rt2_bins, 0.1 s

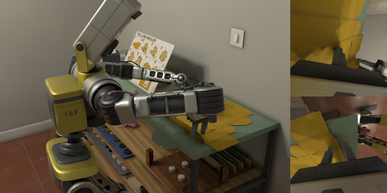R 424 -145 47, -1 17 -99, -100 -9 -1, 36. L 533 7 16, 6 -73 -68, -11 -69 72, 0. Base. Camera -252 -1132 751, 37 83 -41, 91 -42 -3

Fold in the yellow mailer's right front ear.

0 144 127 124 132 129 131 172 128 128 128 128 128 128 255 128 128 128
